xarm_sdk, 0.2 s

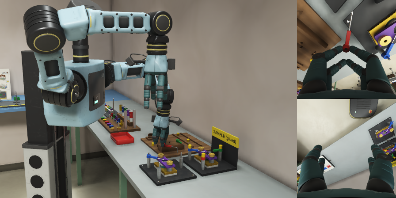R 389 -271 381, 0 0 -100, 0 100 0, 112, tips 19 -66 131, 19 66 131, -19 66 131, -19 -66 131. L 346 182 87, -10 2 -99, -16 -99 -1, 12, tips 19 13 130, 19 -15 131, -19 -6 128, -19 5 128. Base. Camera 509 -1156 566, -16 97 -20, 99 16 1
right.set_servo_cartesian([389.4, -270.9, 381.0, -180.0, -0.1, -180.0])
right.set_gripper_position(850)
right.move_thumb(18.6, -65.9, 131.2)
right.move_index(18.6, 65.7, 131.2)
right.move_middle(-18.6, 65.7, 131.2)
right.move_ring(-18.6, -65.7, 131.2)
left.set_servo_cartesian([345.7, 181.7, 87.3, -179.6, 6.0, -8.9])
left.set_gripper_position(92)
left.move_thumb(18.7, 13.2, 130.4)
left.move_index(18.6, -15.2, 130.7)
left.move_middle(-18.6, -6.4, 128.0)
left.move_ring(-18.6, 5.3, 128.1)
base.move(0.0, 0.0, 0.0)

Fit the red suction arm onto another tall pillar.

right.set_servo_cartesian([389.6, -270.9, 381.0, -180.1, -0.1, -180.0])
left.set_servo_cartesian([351.9, 115.3, 96.9, -179.9, 5.9, 17.0])
left.set_gripper_position(0)
left.move_thumb(18.8, 3.6, 126.6)
left.move_index(18.6, 1.1, 123.8)
left.move_middle(-18.6, 1.9, 124.0)
left.move_ring(-18.6, -3.4, 123.8)
base.move(-0.3, 0.1, 0.0)
